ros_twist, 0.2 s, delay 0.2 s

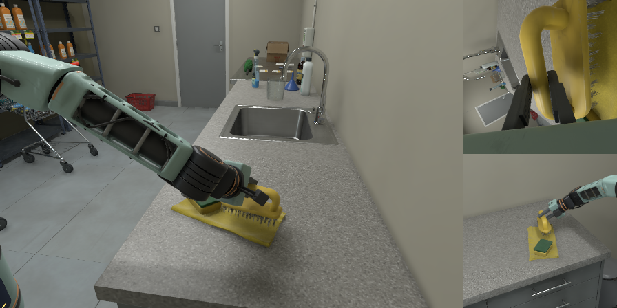R 764 250 92, 37 74 -56, -17 -54 -82, 21. Camera 797 -339 464, -14 89 -43, 99 15 0

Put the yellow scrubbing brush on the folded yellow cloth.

twist: {linear: {x: -0.007, y: 0.000, z: -0.039}, angular: {x: 0.00, y: -0.02, z: 0.04}}
gripper: {position: 0.035}
